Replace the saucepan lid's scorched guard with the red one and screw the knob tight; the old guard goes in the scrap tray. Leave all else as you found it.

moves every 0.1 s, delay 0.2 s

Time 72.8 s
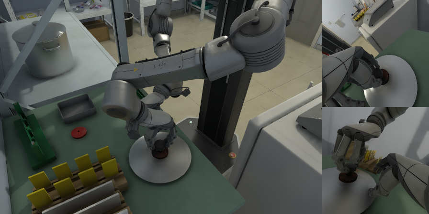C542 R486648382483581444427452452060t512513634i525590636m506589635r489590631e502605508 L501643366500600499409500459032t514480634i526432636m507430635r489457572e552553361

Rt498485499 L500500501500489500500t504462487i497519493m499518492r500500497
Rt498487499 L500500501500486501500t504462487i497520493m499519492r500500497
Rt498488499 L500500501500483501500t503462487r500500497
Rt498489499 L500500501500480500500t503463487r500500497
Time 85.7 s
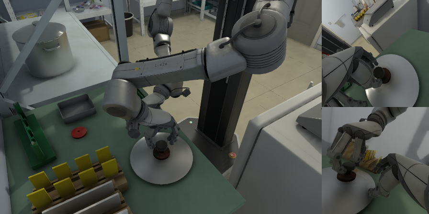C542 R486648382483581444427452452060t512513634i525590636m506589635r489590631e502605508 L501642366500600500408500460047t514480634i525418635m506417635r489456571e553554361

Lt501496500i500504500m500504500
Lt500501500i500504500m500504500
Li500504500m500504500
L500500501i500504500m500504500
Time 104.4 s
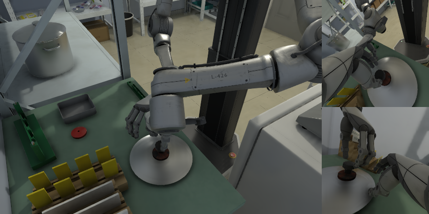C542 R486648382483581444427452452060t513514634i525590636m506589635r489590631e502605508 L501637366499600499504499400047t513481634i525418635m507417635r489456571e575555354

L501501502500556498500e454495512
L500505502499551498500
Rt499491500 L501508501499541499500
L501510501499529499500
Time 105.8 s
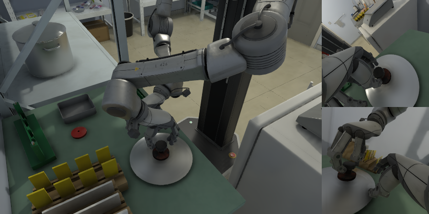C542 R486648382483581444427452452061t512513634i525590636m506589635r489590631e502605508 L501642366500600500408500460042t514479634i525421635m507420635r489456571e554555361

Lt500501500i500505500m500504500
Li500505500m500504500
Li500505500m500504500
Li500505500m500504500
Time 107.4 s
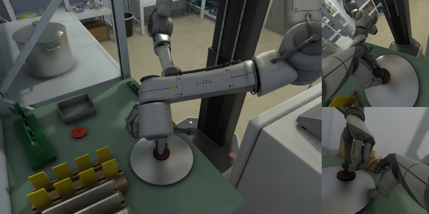C542 R487648382483581444427452452061t512512634i525590636m506589635r489590631e502605508 L500643365501600499527499404028t514477634i525431635m507433634r489456566e582558355

L501500501500454502500t502474493r500499497
L501500502500458501500t502474493r500499497
L500500502500459501500t501474493r500499497
L500500503500458502500t501474493
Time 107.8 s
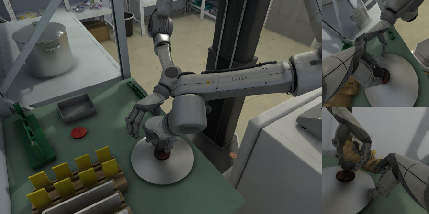C542 R487648382483581444427452452061t512512634i525590636m506589635r489590631e502605508 L500642365501600499582498443028t514477634i525431635m507433635r489455562e600560355

L500500504500457502500t501474493r500499499e529547537
L500499504499456501500t501474493e521556548
L499499504499454501500t501473493e510559556
Rt499493501 L498500504499451501500t501473493
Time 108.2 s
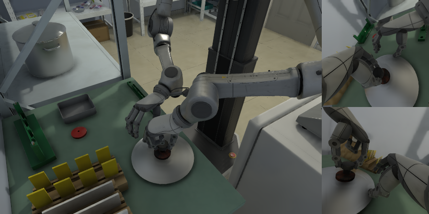C542 R486648382483581444427452452061t512512634i525590636m506589635r489590631e502605508 L501642365501600500600499502028t514477634i525431635m507434635r489454560e611576368

L499500504499447501500t501473493
L499500504499443500500t502473492
L498500505499441500500t502473492e455540563
L498500505499444500500t502474493e449528553
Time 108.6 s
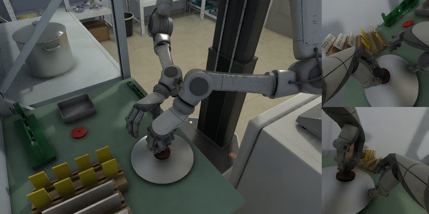C542 R486648383483581444427452452061t512512635i525590636m506589635r489590631e501605508 L501642364500600501571499570028t514477634i525431635m507433635r489454560e606598394

Rt499492499 L498500506499464500500t502474493
L498500506499486499500t502475493
Lt502476494m499513495
Lt502476493
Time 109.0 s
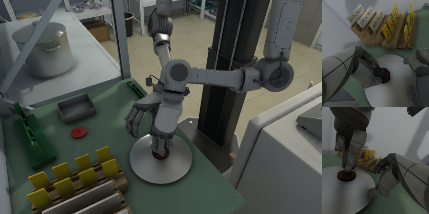C542 R486648383483581444427452452062t512512634i525590636m506589635r489590631e501605508 L501642365500600500525500597028t514475634i525429635m507432635r489454560e593606409

L498499504500501500500t501482496i499511497m500510496
L498499503500503500500t500494499i500504499m501503499
L499498503500506500500t500501500i500499500m501500500
Rt499494500 L499498504500513500500m500499500
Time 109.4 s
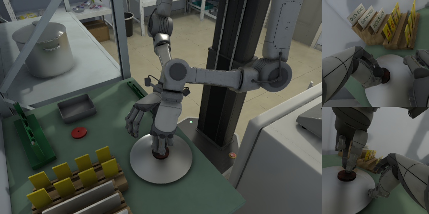C542 R486648383483581444427452452062t512511634i525590636m506589635r489590631e501605508 L501642365500600500526500597029t514476634i526429636m507432635r489454560e593606409

L499498503500522500500t500501500
L499494502500535500500i500501500m500501499e530484466
L499489502501547500500t499503500i500499500m500499499e538472450
L500487502501554500500t499506500i500493499m500493499r500501503e537460440
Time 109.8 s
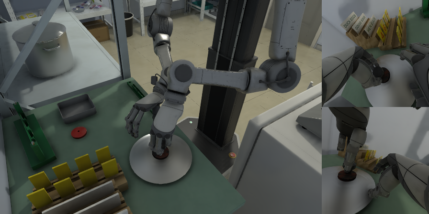C542 R486648383483581444427452452062t512511634i525590636m506589635r489590631e502605508 L501641365500600499554501584033t514477634i526426636m507428636r489454560e601602401

Rt499495500 L500488503501558500500t499506500i500491499m500488499r500502506e529448433
L500492502501559500500t499503500i500494500r500503507
L500496501501559501500t500499500m500496500r500501506
L500498501501557501500r500500504
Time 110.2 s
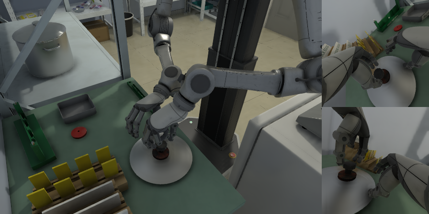C542 R487648382483581444427452452061t512512634i525590636m506589635r489590631e502605508 L501638366501600499598499518049t513482634i526418635m507417635r489456566e612582374

L500498500501554500500m500501500r500500503e469439453
L501497499501553499500
L500496501502553500500
L500496503502555500500
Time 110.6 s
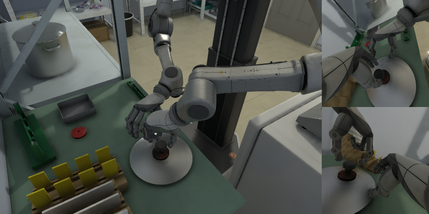C542 R487648382483581444427452452061t512513634i525590636m506589635r489590631e502605508 L501638365501600498581498442047t513481634i526418636m507417635r489457571e601558354

L499497503501558499500
L499498503501559499500
L500498503501559499500
L500498503500560499500
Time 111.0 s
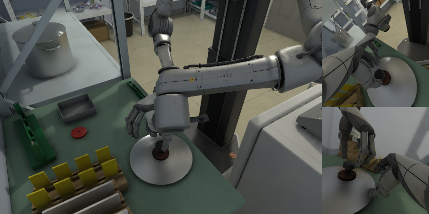C542 R487648382483581444427452452060t512513634i525590636m506589635r489590631e502605508 L501637366499600499513499401047t513481634i526418636m507417635r489457571e580555353

L501498502499560498500
L501501501499556498500
L500506501499550499500e464497512
L500509501499540499500
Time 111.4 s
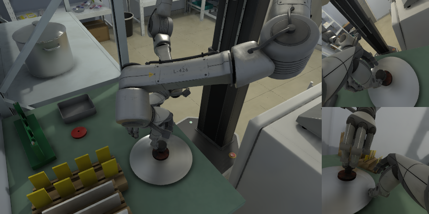C542 R486648382483581444427452452060t512513634i525590636m506589635r489590631e502605508 L501638366499600500435499424047t513481634i526418636m507417635r489457571e561555358

L501509501499528499500
L501507501499516499500
hold
L500500501
